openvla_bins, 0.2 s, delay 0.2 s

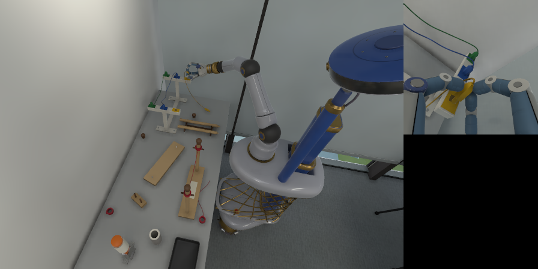R -101 -417 1490, -94 5 33, 11 -88 47, 13, tips 0 -19 132, 10 6 130, -10 7 130. Base. Camera 1175, 5 -62 -78

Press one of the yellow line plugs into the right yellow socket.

127 128 128 128 129 129 0 128 128 128 128 128 128 128 128 128 128 128 128
